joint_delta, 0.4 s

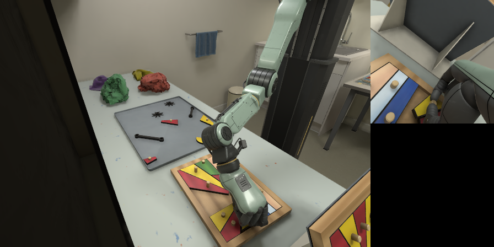R joints -21 33 53 40 -73 -76, 619 352 24, 1 7 -100, 1 100 7, 0, tips 22 42 128, 25 67 131, 8 54 75, -13 51 68. Torso joints 706. Base. Camera 940 547 566, -44 -73 -53, -85 52 -2

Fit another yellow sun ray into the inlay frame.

R500514467504514488500t501508497i501492496m500500500r500500500 B500500500
